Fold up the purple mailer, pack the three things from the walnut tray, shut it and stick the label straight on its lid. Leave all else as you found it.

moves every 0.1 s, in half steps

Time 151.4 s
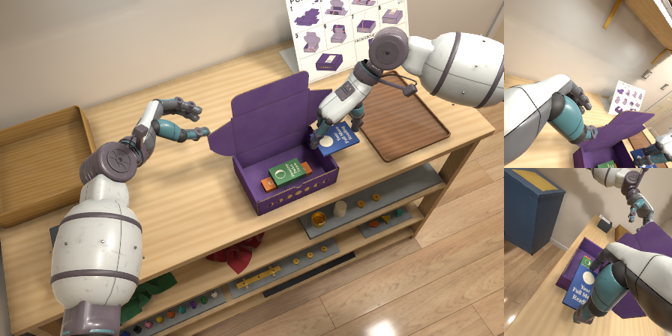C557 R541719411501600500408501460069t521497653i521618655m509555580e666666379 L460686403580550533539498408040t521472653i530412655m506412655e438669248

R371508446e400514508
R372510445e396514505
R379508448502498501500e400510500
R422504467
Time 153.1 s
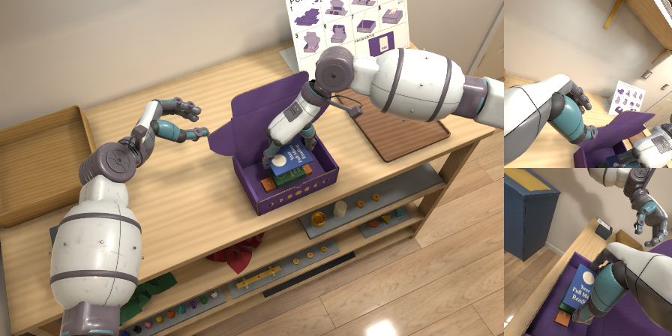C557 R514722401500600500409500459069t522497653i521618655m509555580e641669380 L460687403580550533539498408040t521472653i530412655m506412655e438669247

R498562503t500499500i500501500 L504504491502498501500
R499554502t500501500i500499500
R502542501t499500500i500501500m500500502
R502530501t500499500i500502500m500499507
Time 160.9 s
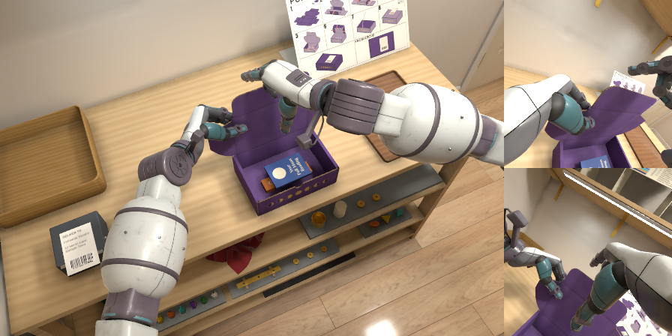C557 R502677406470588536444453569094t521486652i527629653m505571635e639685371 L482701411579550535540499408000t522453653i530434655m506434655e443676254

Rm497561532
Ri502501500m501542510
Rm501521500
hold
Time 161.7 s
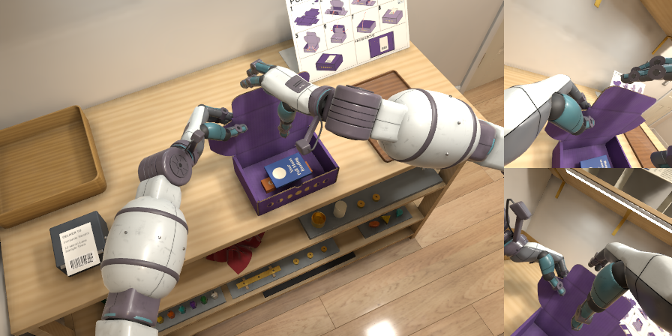C557 R502682406470589536444453569118t522488653i530626654m505627655e639687370 L482701411579550535540499409000t522452653i531435655m506434654e443677254

R501544496t500507502i500494501m500498500 Li499520491
R508528479t500501500i500498500e512514491
R516512462t500503500i500499500m500496500e515512494 L498500499
R520512453t500503500e516516489
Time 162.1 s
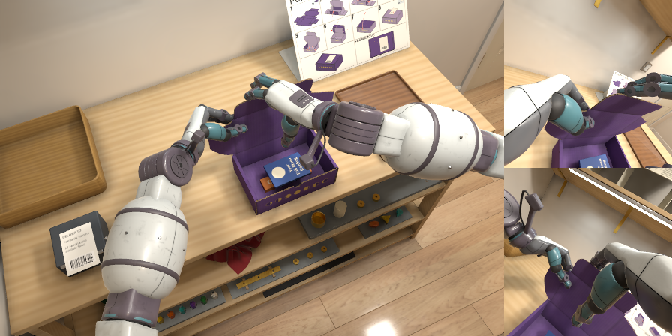C557 R504687401470588536445453569112t522493653i530626654m506624655e642691367 L483701411579550535540499408000t521453653i525436654m506434654e443677254

R520520450t500504500m500495500e516520485
R516532455t500504500i500497501m500495500e517522480
R515542464t500503500m500495500e518526479 Li503516492m500512494
R509552474t499504500m501500500e517526478
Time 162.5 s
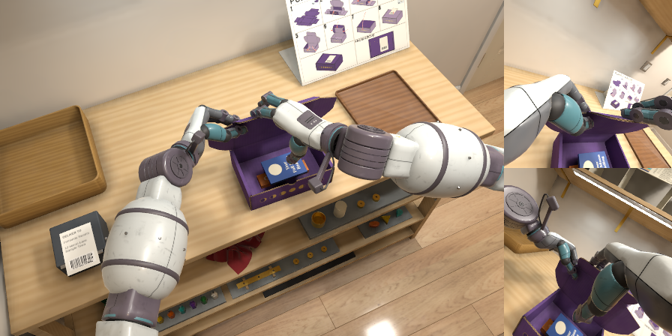C557 R507692393470588537445452568107t522498654i530628653m505622654e646695364 L483701411579550534540500408000t520454653i526437654m506433655e443677254

R505560486t499504500m500499500e515524479
R499560502e510520483
R494554511t500503500m500499501e504514488 Lt508468486i502516493
R496538509t500503500m500498501e500508493
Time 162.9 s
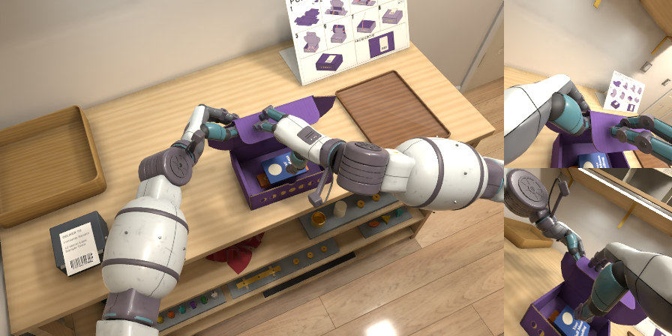C557 R507702392469588537445452568102t521502654i530624654m506624654e648700360 L482701412579550535540500408000t519453653i526437654m505433655e444677254

Rt500501500i500499500e498500499
Rt500507501i500493502m500494501
Rt501518500i500486502m500489501
Rt501530499i500479503m500485501
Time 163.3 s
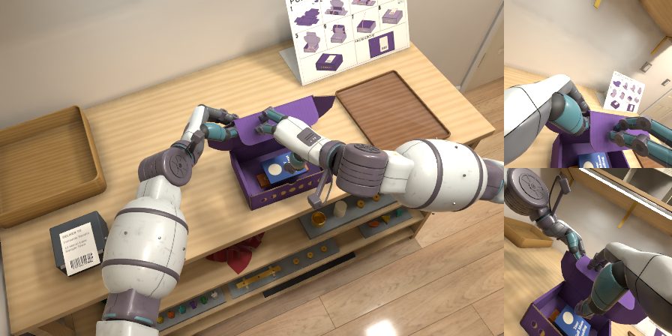C557 R507703392469587538445451568085t522514654i530614656m505624654e649700359 L482701411579550535540500408000t519453653i526437654m505433655e444677254

Rt501526498i500482501m500485501 Lt506473489i503516493m502511495
R512502487t501517497i500486499m500482500 Lt503488496i502506498m501505498
R529492467t499480500i500503497m500486500 Lt500501500i499500500m499500500
R541482451m500489500 Li498499500m499499500
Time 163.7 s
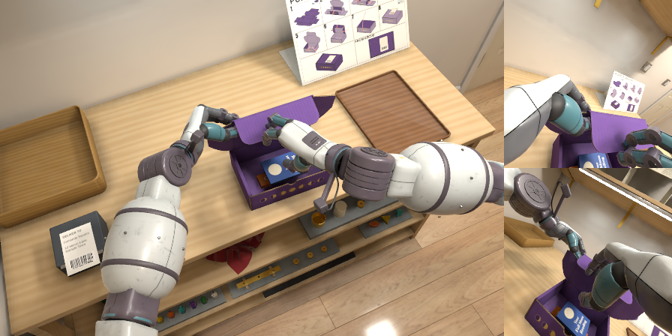C557 R510701388470588537445452568060t522524653i530602655m506608654e651701359 L482701411579550535540500408001t519455653i526436654m505432655e443677254

R544478448497500498500e527500497 Lt500499500i499500500m499500500
R544484481498484489500e547466525 Lt500498500
R543488527499464477500m500502500e571422555 L498500499t500499500i500500499m500499500
R545490556498450469500m500503500 L477488491t500503499i499496499m500495499
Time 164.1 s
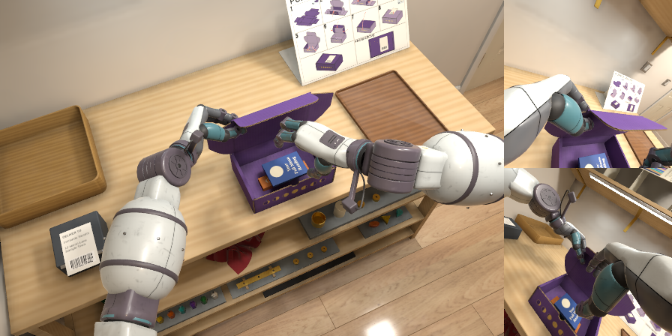C557 R519699386474591533430459558076t521509653i530607654m506605654e660695363 L482700411579550535540499408002t519455653i526434654m505431655e443676254

R548492560497446468500 L451470479t501500499i501497499m501498499
R550490557495446469500 L429456468t502503499i501493500m500496500
R551490553496446472500 L424452461502500501500t502502500i502495501m501498500
R552490554496448472500 L426454462t501506500i502493501m500495500
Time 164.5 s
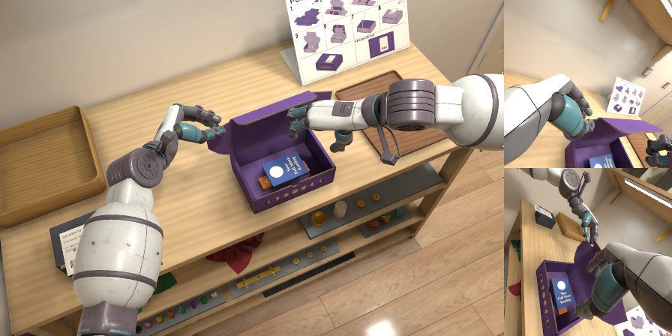C557 R530698396484596523406478526078t521509653i530607654m506607654e674672374 L468691404579550535541500409010t521458652i527428654m505427654e440673248

R554492555497448470500 L429456468502502501500t501503501i503497501m501497500e483474472
R542492554509446484500 L450464480512514514500t501505501i502495501m500495501
R526494552523442499500 L473476493527530530500t501502500i501498500m500498500
R519500549528442509500 L494488495535538541500t500505500i501495500m500495500
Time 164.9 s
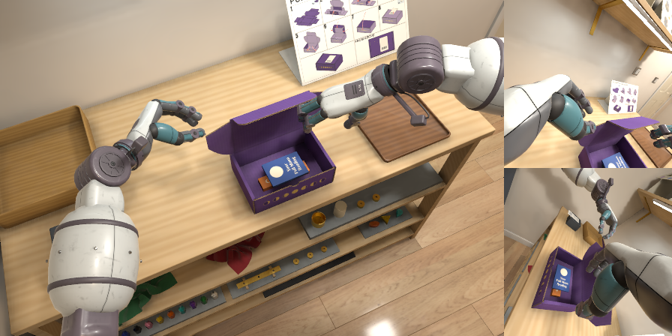C557 R538698406484595528402487486078t521509653i530607654m506607654e681658378 L459685400576557532527517405019t521462653i529423654m505423655e439671246

R516500549530444513500e527476497 L498486496536540542500t500503500
R519502549530448513500e522482497 L499486494535538541500t500503500
R521502548530450513500 L500488493533538539500t500505500i500495500m500496500
R523508547529448511500e504530488 L503494490533538539500t500503500i500497500m500498500
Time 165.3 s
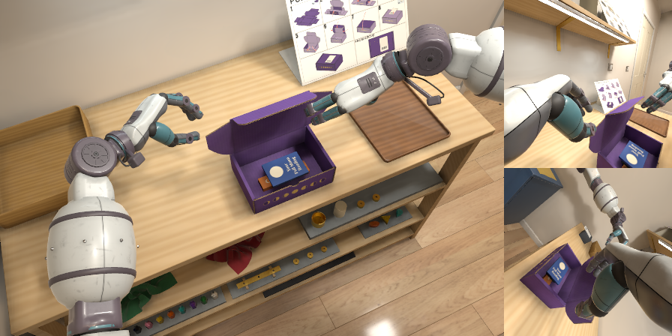C557 R541698416463586537416487447078t521509653i530607654m506607654e686656377 L458683399564571529493543410029t521467653i530418654m506418654e442675251

R525508553532446511500e492550484 L504494491535538541500t500506500i500494500m500495500
R527512557532444511500 L506498492536540542500t500502500i500498500m500498500
R529516561534444511500 L511504496537542545500t500505500i500495500m500495500
R527512557530450510500 L516508499537542545500t500502500i500498500m500498500
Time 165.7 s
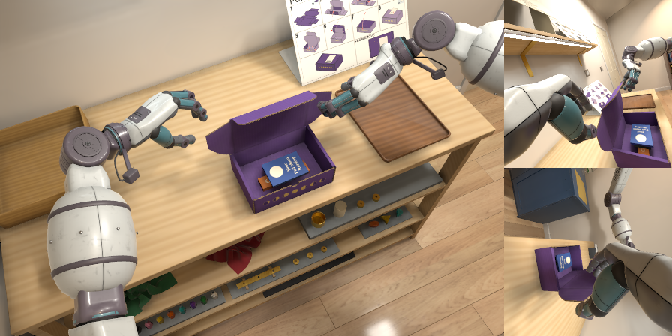C557 R546700428441573535445496417078t521509653i530607654m506607654e683665375 L459683397549580534454557432037t521471653i530413654m506414654e445677257

R517508535518470506500 L523512499535542546500t500505500i500495500m500495500e507498530
L526514499537542545500t500502500i500498500m500498500e505496526
L527516497537542545500t500505500i500496500m500495500
R500498500501500498500 L526520495537542545500t500502500i500498500m500498500
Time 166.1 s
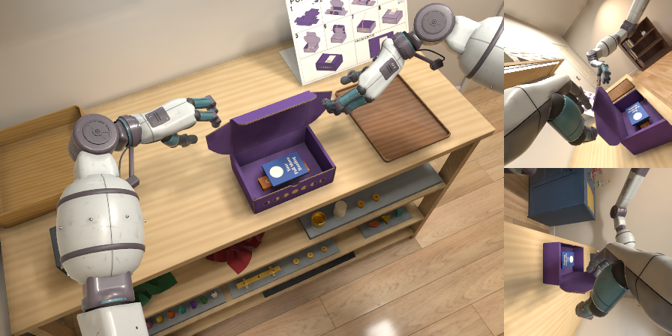C557 R547700430437570533453499412078t521509653i530607654m506607654e681666375 L464687397533583544421550466045t521475653i530410655m506409655e446678262

L526524495535542546500t501505500i500495500m500495500
L524526495535542546500t501502500i500498500m500498500
L519530494537540545500t500505500i500496500m500496500
L515534494537540545500t500507500i500494500m500494500
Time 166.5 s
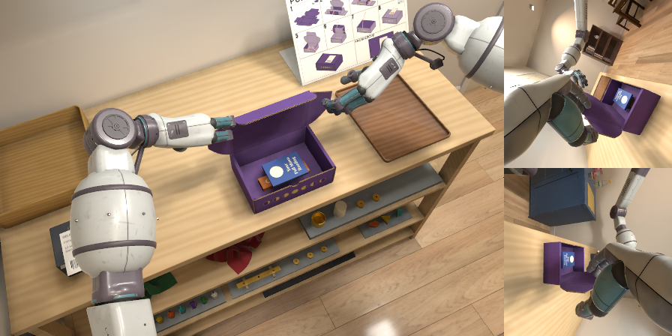C557 R547700430437570533453500412078t521509653i530607654m506607654e681666375 L467692397522579557404529498052t521478653i530406655m505406655e448679264

L509536492537542545500t500510500i500490500m500490500e498500493
L505532494532538541500t500511500i500489500m500489500
L501520498519522524500i500492500m500492500
L502508501
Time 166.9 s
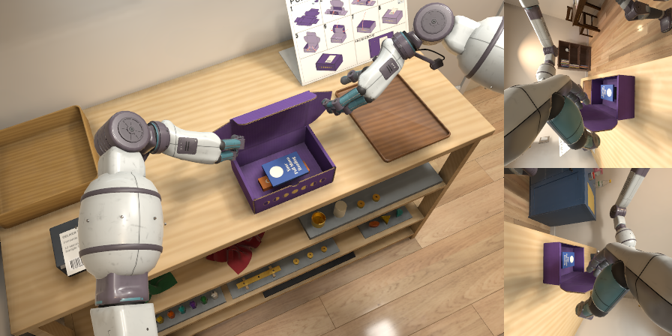C557 R547700430437570533453500412078t521509653i530607654m506607654e681666375 L468698396518570569403499525076t521491653i530394655m505394655e448680262

hold
hold
hold
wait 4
Le515522506
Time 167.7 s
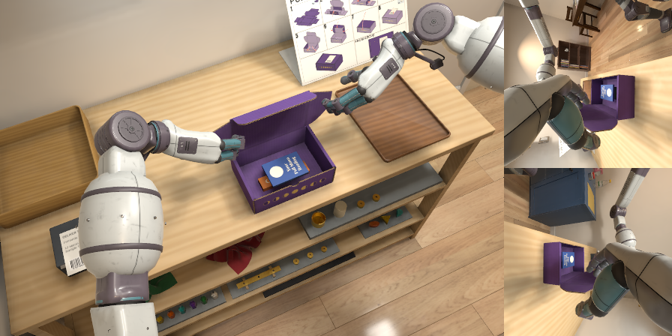C557 R547700430437570533453500412078t521509653i530607654m506607654e681666375 L468698397517570569403500525078t521491653i530393655m505393655e448680262

Le529540514
R503502500 Le538546519
R502500501 Le539542521
Le537538520
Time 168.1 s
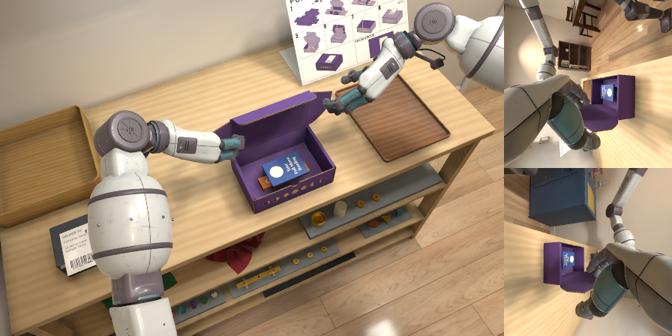C557 R547700430437570533453500412078t521509653i530607654m506607654e681666375 L468697396518570569403500525078t521491653i530393655m505393655e454688266

hold
hold
hold
hold
hold
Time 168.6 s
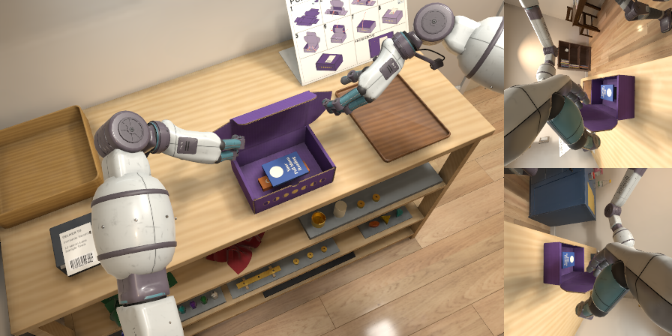C557 R547700430437570533453500412078t521509653i530607654m506607654e681666375 L468698396518570569403500525078t521491653i530393655m505393655e457691267

R485518506503502500500t500501500i500498500m500499500 L496514515502500501500t500497500i500501500m500501500
R469534515t500503500 L495528531503500502500t500494500i500503500
R458544516504502501500t501513500i500491500m500496500 L497538538503502502500t501484500i500509500m500505500
R456540515506502502500t500503500i500497500m500497500e465514504 L503536537504502501500t500497500i500502500m500503500
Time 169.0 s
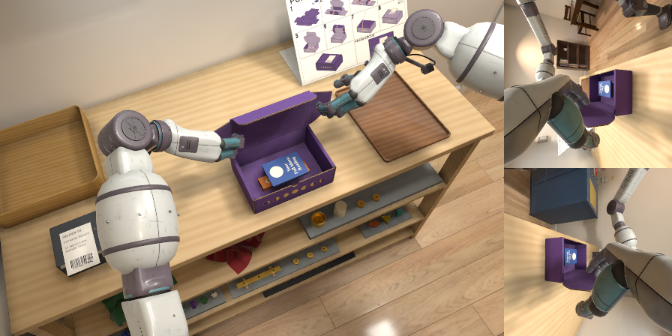C557 R544705432437570535452501412075t521510653i530605654m506606654e676669375 L468701400517569570403498525073t521488653i530395655m505394655e459691271

R455536504506502502500t500503500i500495500m500495500e468512503 L515532531504500501500t500498500i500504500m500505500
R459528495504504501500t499502500i500497500m500495500 L523524522505498504500t500499500i500503500m500502500
R477516488503512502500t500503500i500495500m500495500 L521512508503490502500t501487499i500510499m500504499
R495506486502520501500t500504500i500495500m500495500 L514504495503482500500t500499500i500502500m500502500
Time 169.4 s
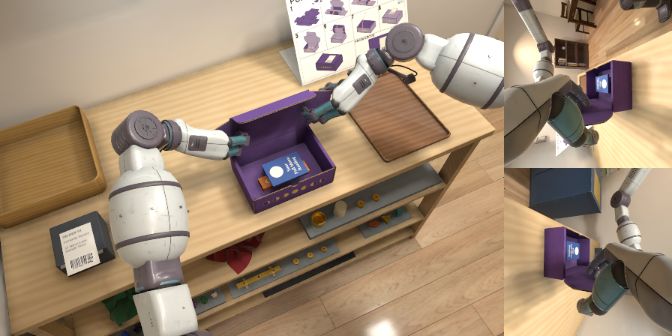C557 R535712433438568538450503413063t521516653i530599654m506600654e671671376 L471707407516568572403497525062t522482653i530401655m505399655e462693273

R506502485502524501500t500504500m500495500 L508500486503476500500t500499500i500502500m500505500
R506500485500522503500t500505500i500497500m500498500 L508500486503476500500t499504500i500502500m500505500
R506500489500520503500t500507499i500496500m500498500 L507502488501478498500t500502500i500504500m500505500
R503500492499518502500t500507499i500495500m500498500 L504502491501482498500i500505500m500505500
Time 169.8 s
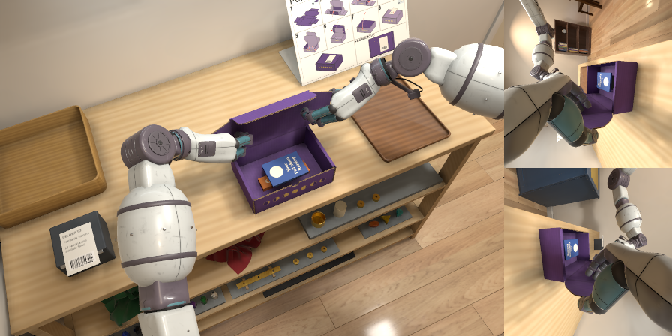C557 R536712430445567550436504424053t521522653i530594655m506597654e677672373 L472707404503567574400497507054t521480653i530406654m506405654e463698265

R500502493499516502500t501508499i500494499m500496499 L503502492501484498500i500504500m500505500
R502502491500516503500t500508499i500494499m500495499 L502502494502484501500i500504500m500505500
R503500490502516501500t501508499i500495499m500495499e518490499 L506500492503484500500m500505500
R500500487500516500500t501508499i500495500m500495500 L508500493501484498500t501487499i500506499m500503499
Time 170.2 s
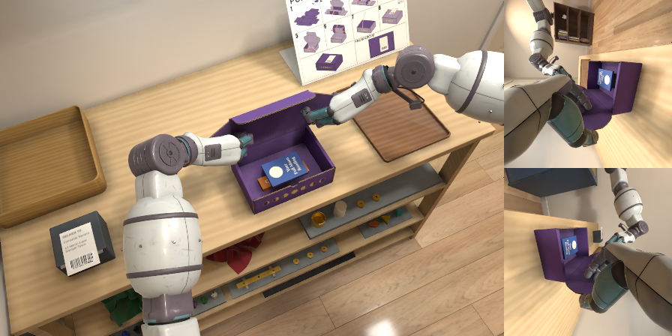C557 R536712429450566556427503432041t521529652i530587654m506593654e681671373 L473708403495566575400497496051t521482653i530411654m506409655e463701259

R498500486499520502500t501508499i500495500m500495500 L510500493501480498500t502475496i500512497m500506498
R498502486500522503500t501509499i500495500m500495500 L512500494501478498500t503466493i499517496m500508497
R498502483500524503500t501510498i500495499m500495499 L516500492503476500500
R495502484500524503500t501511498i500495499m500495499 L516500492503476500500t501479494i500513497m500510498
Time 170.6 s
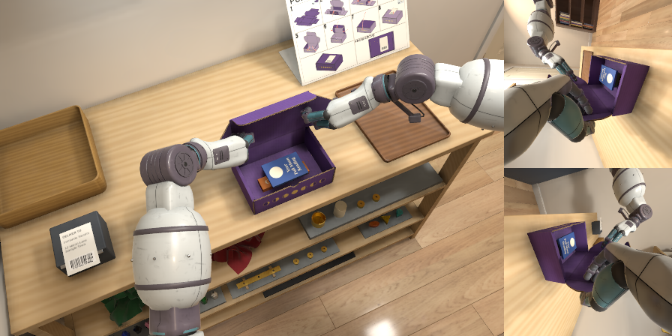C557 R536712427457566562419502442031t522533652i530582654m506588654e683671372 L474708401486566574402498483018t523458650i529425651m506415652e465704254

R493502482500522503500t501510498i500495499m500495499 L515502494503478500500t501487496i500510498m500509499
R492502484500520503500t501509498i500495499m500495499 L516502495501480498500t501488497i500508498m500510499
R492502484499518502500t501509498i500495499m500495500 L516502495501480498500t501487496i500508498m501509499
R492502484499518502500t500509498i500495499m500495500 L515502496501480498500t502485495i500510497m501508498
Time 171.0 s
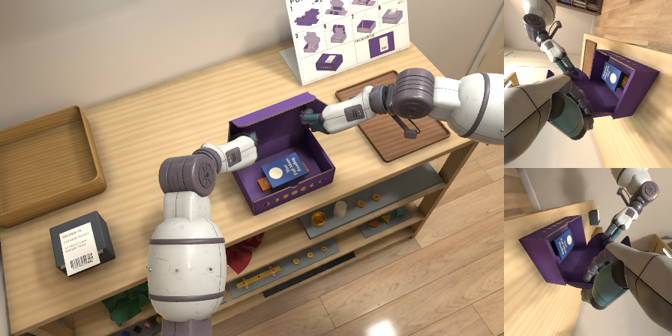C557 R536713424467566568410500456016t523542650i529575652m506582653e683676369 L477708400474565571406499466003t523451649i529432651m506423652e467708250

R492500487502516501500t500509498i500495499m500496500 L512502497503486500500t502484495i500512497m500507499
R493500490502510501500t501510498i500495499m500495499e492520491 L511502498503490500500t502483494i499512496m500507499
R493500492502508501500t501510497i500495499m500495499e492512494 L510502497500492500500t502482493i499513495m500507499
R495500494500508500500t501511497i500495499m500495499e492514494 L510502500500494500500t502481492i499515494m500507498
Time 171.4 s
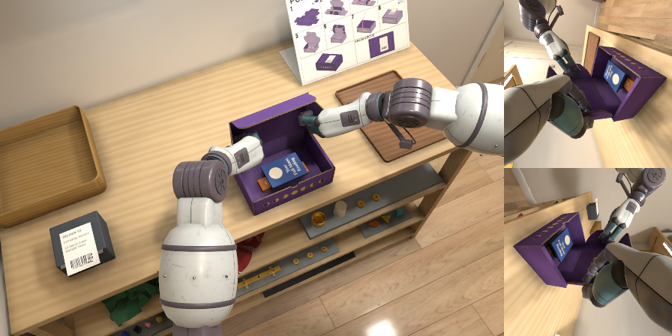C557 R535713422472565571407500464005t523548650i529569651m506578653e681681367 L479708399468565569409501458000t523450649i529432652m506427653e470710249

R493500492500506500500t501511497i500495499m500493499 L511502498500494500500t503480492m500507498
R492502491502506501500t501512496i500494498m500493498 L514502498502494501500t502482493i501514495m500506498
R487502488502508501500t501513496i500492498m500493498 L517502500502492501500t503481492i501515494
R486502485500510500500t501514495i500490497m500493498 L519504502503492500500t503479491i500516493
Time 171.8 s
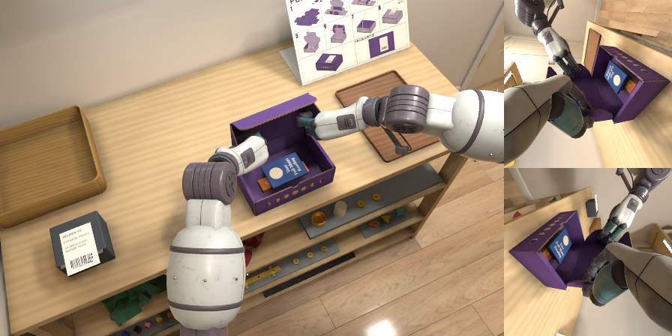C557 R533713420476564572405499468001t523550650i530568652m506574653e678684365 L481708399465564568411501454000t523450650i530433653m506430653e473712249

R488502489502506501500t501515494i500489496 L517504500t502478491i499518493m500505499
R493502492503502502500t500517494i499487495m500495499 L513504500502498501500
R498508489509500504500t500516494m500497499 L510510493509498504500
R505516484517500508500t501519493i499486495m500496499 L511518486517500508500
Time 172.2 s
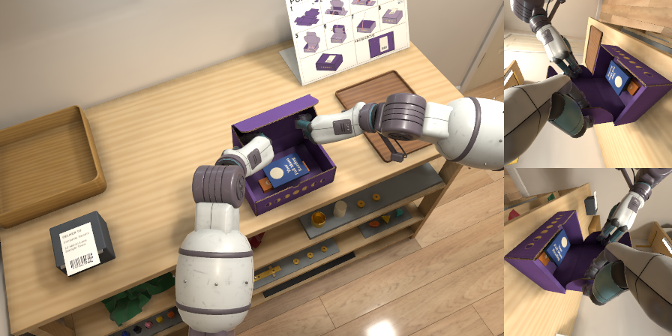C557 R532713419477563574404499471000t523551650i529568652m506571652e677688363 L483708399463563569413501451000t523450650i529433653m506432653e475715247

R508522479521500508500t501520492i500485494 L513524480520502510500
R508522479523500509500t501521491i500483493m501495499 L512526481522502511500e529526444
R507522480523500509500t501522491i500482493 L509526484523500509500
R507524480523500509500i500482492 L509528484521500508500
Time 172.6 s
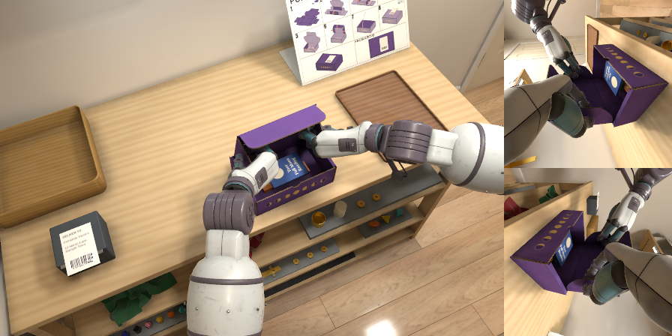C557 R533716414473548583405497470000t523551650i528568653m506570653e681697354 L485711394459547578412504452000t523450650i529433654m506432653e480719235

R508526483523500509500 L506530485521500508500i499518491m501501499
R505528486523500509500 L507532488523500509500
R505528486523502509500 L506534489522500511500
R505530486523502509500 L506532489522502511500
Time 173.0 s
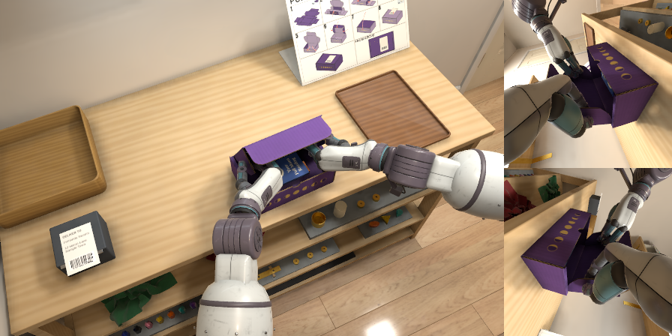C557 R535720411470533590405495470000t523551651i529568653m506570653e683708342 L487715391457532584412506453000t521450650i526433653m506432653e483721225

R504530488523500509500t501523490i500481492 L504532491522502511500
R506528489521500508500 L504530491521500508500
R503520492514500505500 L504522495
L501514498503500502500
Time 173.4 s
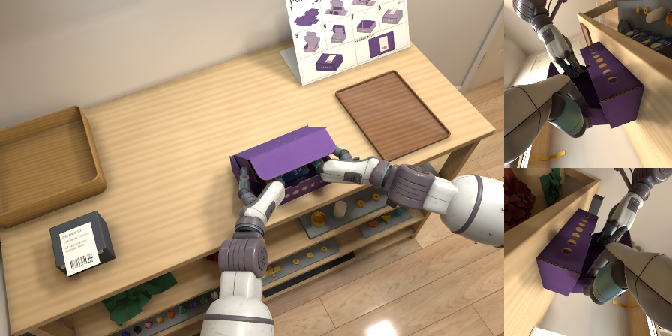C557 R535724409468519593405493468000t522551651i527568653m506569653e682718328 L487719389455518588412508454000t521450650i525432653m506431653e481720218

hold
R502504501500502500500 Lt506478491i504520491
Rt501517493i502484493m500498500
R499502502500500500500t501514495i503486494m499499500
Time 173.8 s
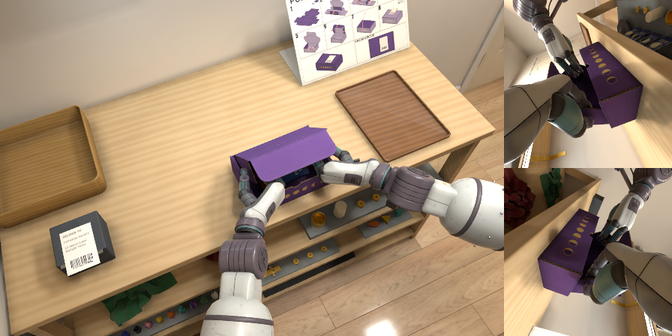C557 R536725409468518593405493469000t522551651i527568653m506570653e682719326 L487719389455517588412507454000t522450650i534434653m507431653e481719218

Li495517492m499502500
Rt500516494i501485494
Rt500520492i499484493m500498499
Rt501523490i499483492m501497499 Lt507476490i497518492
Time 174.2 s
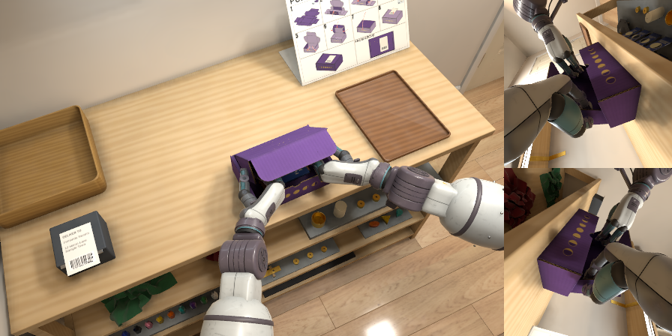C557 R536725409468517593405493469000t522550651i529567653m505570653e682718327 L487720389455517588412508454000t521451650i531434653m505431654e481719218

Rt502524489i500481491
Rt501512495i500490496m500498499
Rt499500500i499500500m499500500
Rt499499500i497501500m499501500
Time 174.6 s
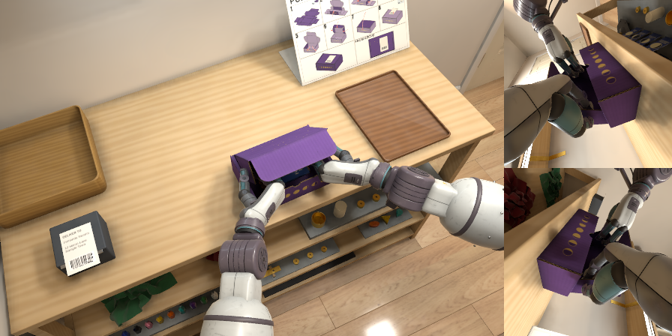C557 R536724409468517593405493469000t523549651i532567653m506569653e682718327 L487720389456517588412508454000t521451651i533434653m505431654e481719218

Ri499501500m500502500
Rt500500499i499501500m500502500 Lt508476489i496518491m501502499
R500500500i500502500m500502500
Rt500496500i500506500m500505500
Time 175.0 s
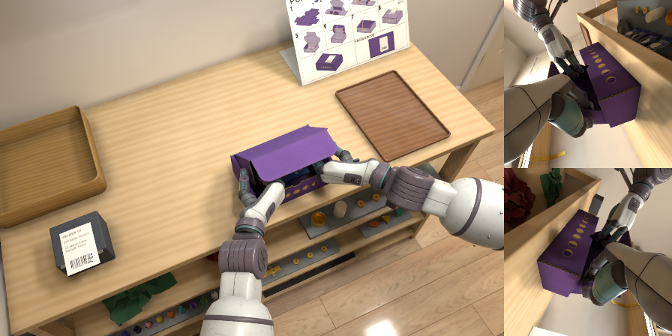C557 R535725409468518593405493469004t522546652i529569653m505571653e682718327 L487719389456517588412508454000t522451651i535435653m506431654e481719218

Rt500493501i500508501m500507501
Rt499491501i500507501 Lt508475489i494519490
Rt499492501i500505501
Rt499495501
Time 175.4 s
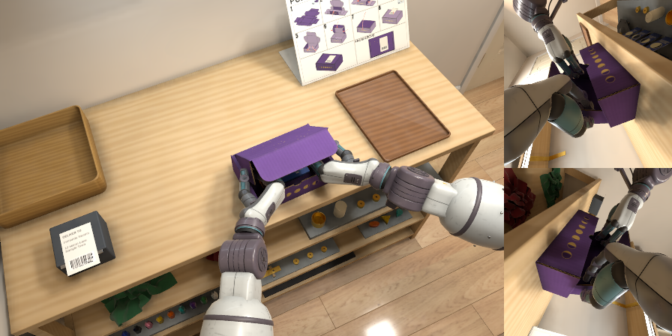C557 R535725409468518593405493469020t521537653i530577654m505578654e682718327 L487720389456517588412508454000t523451651i534435653m506430654e481719218

Rt500499500
R509500482t500502500m500501500
R524498451
R539496424
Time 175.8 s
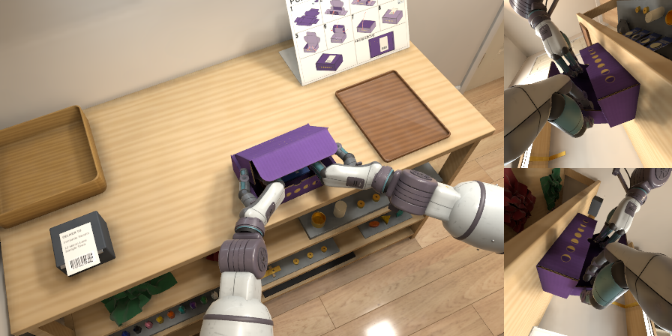C557 R537724405468518593405493469022t521536653i530578655m505579654e684719324 L487720389456517588412508454000t522451651i534435653m506430654e481719218

R543492415 Lt510475489i495520490
R543490425493506502500t500498500i500503500m500503500
R546488445481514506500
R546480462471518509500t500497500i500504500m500504500 Li499518491
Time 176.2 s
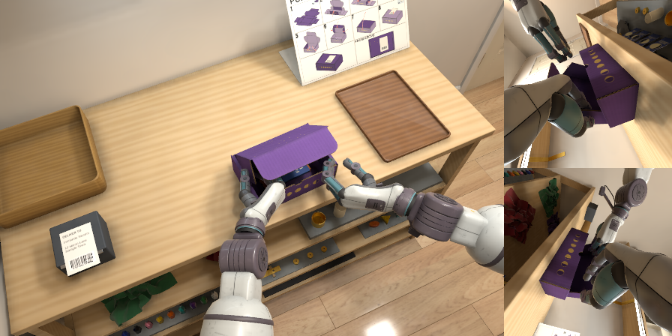C557 R546723391470521593405491471023t521536653i530579655m505580654e693721311 L488720389456518588412507454000t524451651i529434653m506430654e481719218

R543464475467520511500t500496500i500504500m500503500 Lt509478491i500516493m500502500
R535450486467522511500 Lt508484494i502512495m500499500
R526440495466522509500t500495500i500504500m500504500 Lt509481492m500501500
R509430504462524511500t500498500m500503500 Lt508478490i502516493m500502499
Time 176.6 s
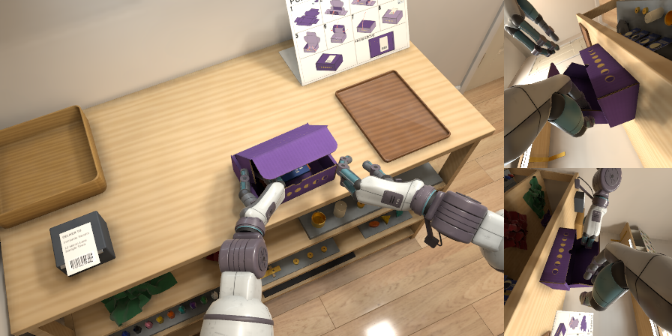C557 R555714385482543589403478491032t521531653i530584655m505584654e693722307 L487720389456518588412507454000t525451651i529433653m506429654e481719218

R487424510453530513500t500495500i500505500m500505500 L499504502500500500500t507476489i500519491m500504498
R469422515445536514500t500498500i500502500m500502500
R462420514441538516500t500495500i500505500m501505500 Lt506474488i498521490m500505498
R456428515441540516500t500498500i500502500m501502500 Lt505474489i496522490m500505499
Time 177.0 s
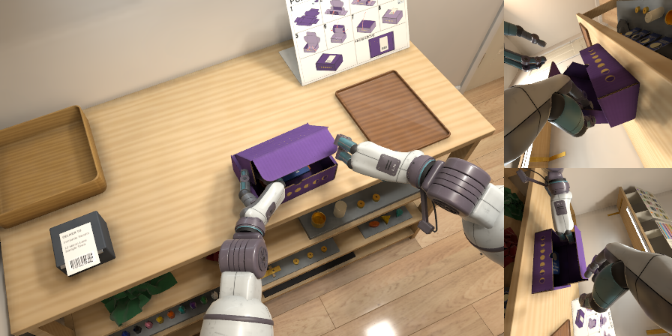C557 R552699387495571570407470523040t521528653i530588655m505589654e667729314 L488719389456517588411507454000t527451651i534434653m506430654e481719218

R447440518442538514500t500495500i500505500m500505500e321494564
R434458518442538514500t500498500i500502500m500502500e358464591 Li493523489
R427476521442538514500t500495500i500505500m500505500e394446603 Li497522489
R427494521442538514500t500498500i500502500m500502500e419442592
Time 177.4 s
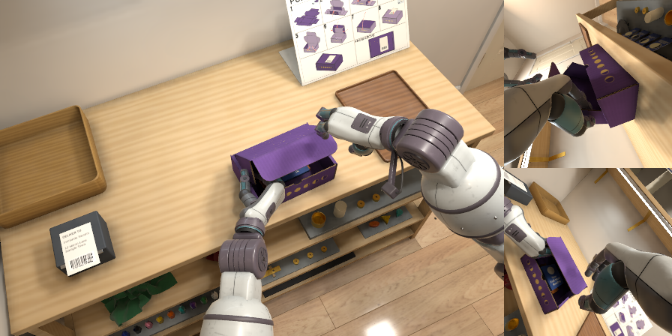C557 R540692389501593537422478558049t521524653i530593655m506593654e637724330 L487720389456517588412507454000t525451651i531434654m506430655e481719218

R430506520442538517500t500495500i500505500m500505500e437446578
R432514522442538517500t500498500i500501500m500502500e453448567
R433520520442538517500t500495500i500504500m500505500e461452556
R435520521442538517500t500493500i500507500m500506500e469454549
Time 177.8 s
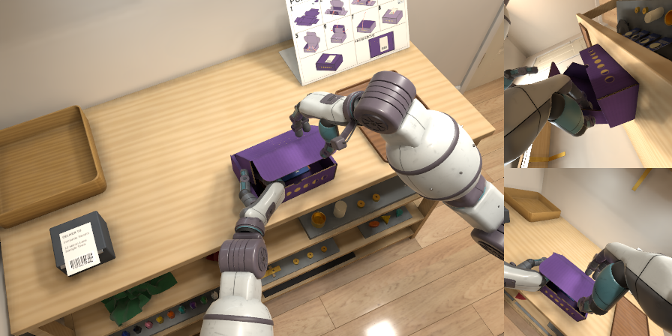C557 R527695392496600502441496580056t521520653i530596655m506597654e626713344 L487720389456517588412507454000t526451651i532434654m506430655e481719218

R437522521442538517500m500506500e475458544
R452526517456530515500e495468536
R476530509e525482526
R496536502498504506500e547490520
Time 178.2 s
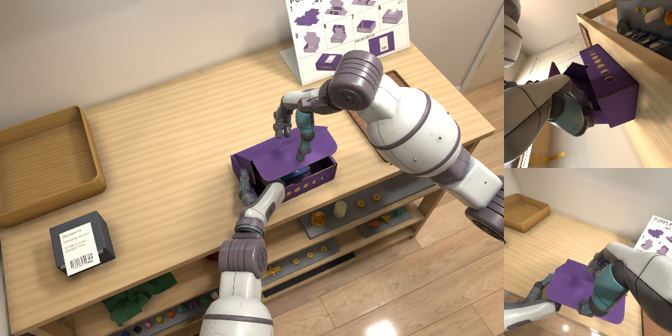C557 R515700394482594470461521590069t521514653i530603655m506603654e624705352 L487720389456517588411507454000t526451651i532434654m506430655e480719218

R501536498505500504500e552492517
R503528500505500504500e542494514
R500516500 Lt504476489i497520490m500503499
Lt504480492i497517492m500501499
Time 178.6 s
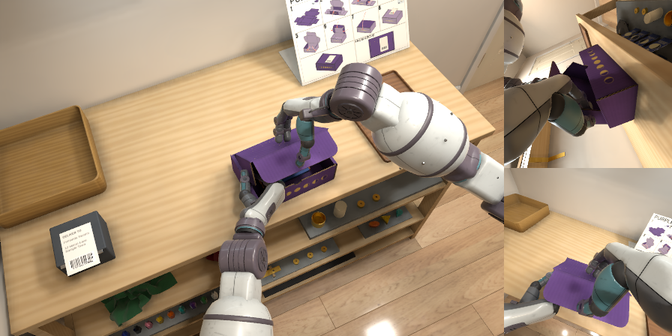C557 R515705394481594473461518590069t521514653i530603655m506604654e632704355 L488720389456518588411507454000t526451651i532434654m506431655e480719218

Li498516493
Rm499499501 Lt505477490m500503499
R502506497m499498501 Lt502488496i499508497m500502500
Lt499500500i499500500m500501500
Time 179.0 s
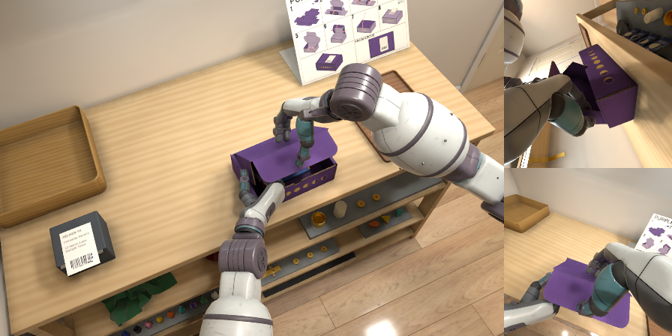C557 R515705394480594473461517590070t521513653i530603655m506604654e632704355 L487720389456518588411507454000t525451651i528434654m506430655e480719218

Lt500501500i499500500m500499500
Li499499500
Lt500500499
Rm500498500 Lt500501499i500499499m500499499
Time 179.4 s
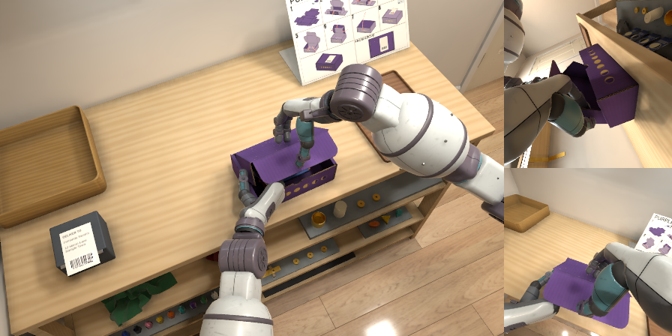C557 R515705394480594473461517590070t521513653i530603655m506604655e632704355 L487720390456518588411507454002t525453652i527432654m506429655e480719218

Rm500498500 Lt499505500i500495499m500495500
Lt498510501i501490500m500492500
Lt497509502i502490501
Lt497505501i502494501
